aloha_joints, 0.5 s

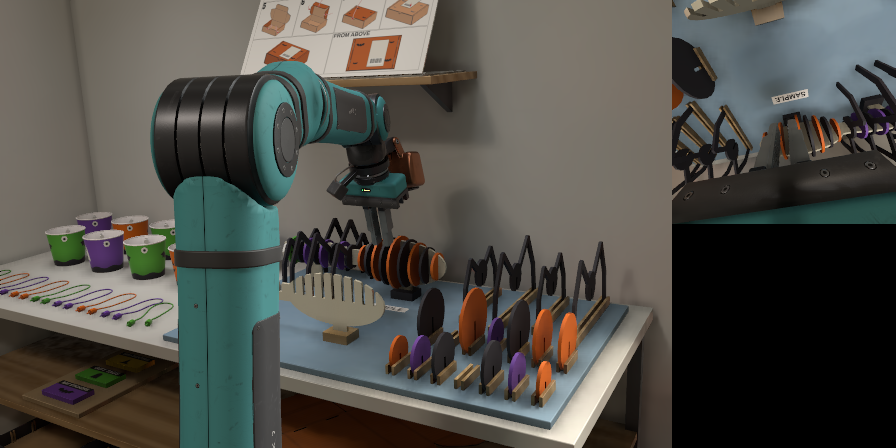R joints -19 4 94 -4 67 19, 724 214 159, 26 2 -97, -3 100 1, 13. Camera -346 -433 475, 80 56 -22, 56 -83 -6
[-0.335, 0.074, 1.637, -0.076, 1.176, 0.327, 0.12]

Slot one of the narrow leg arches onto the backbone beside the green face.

[-0.126, 0.148, 1.560, -0.024, 1.166, 0.106, 0.12]
